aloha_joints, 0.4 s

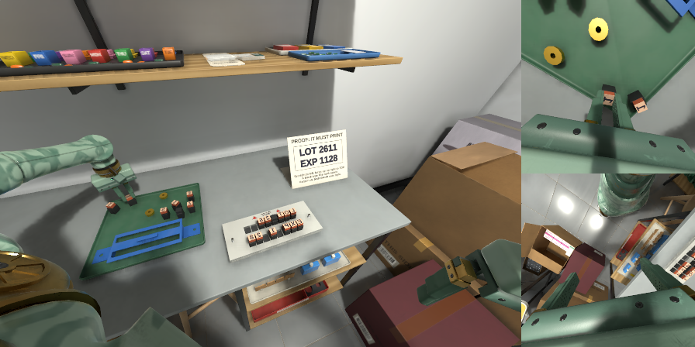R joints 109 55 -80 138 -114 121 -137, 328 -199 1057, -1 0 -100, 0 100 0, 110. L joints 40 88 -52 66 121 -83 67, 345 689 850, -1 0 -100, -92 40 1, 17. Torso joints 298. Base. Head 26 40. Camera 158 37 1343, 69 33 -64, 43 -90 0
[0.698, 1.528, -0.916, 1.150, 2.105, -1.447, 1.165, 0.15, 1.901, 0.952, -1.396, 2.401, -1.985, 2.115, -2.388, 1.00, 0.298, 0.000, 0.000, 0.000, 0.449, 0.700]

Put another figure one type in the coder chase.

[0.735, 1.604, -0.869, 1.236, 2.150, -1.562, 1.228, 0.00, 1.901, 0.952, -1.396, 2.401, -1.985, 2.115, -2.389, 1.00, 0.298, 0.000, 0.000, 0.001, 0.448, 0.700]
